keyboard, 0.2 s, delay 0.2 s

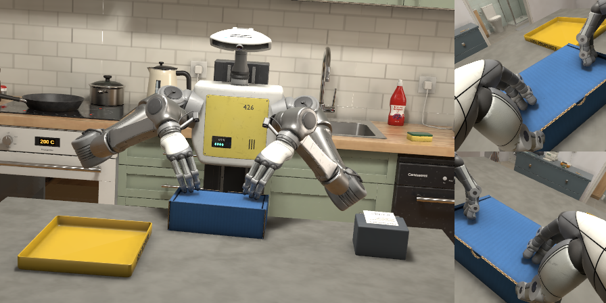R -63 466 1832, 33 94 -3, 15 -9 -98, 36, tips 14 26 134, 24 77 135, 6 78 135, -10 81 131. L 99 467 1819, -32 95 3, 36 9 93, 41, tips 14 -25 134, 25 -82 135, 6 -83 135, -11 -89 131. Base. Camera 559, 1 20 98, 100 -6 0

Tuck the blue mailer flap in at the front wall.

R> a3 r23 s1 x1 ring -1 -1 0 L> d7 r24 s2 k1 x9 thumb 0 -2 0 index 0 7 0 middle 0 6 0 ring 0 4 -1
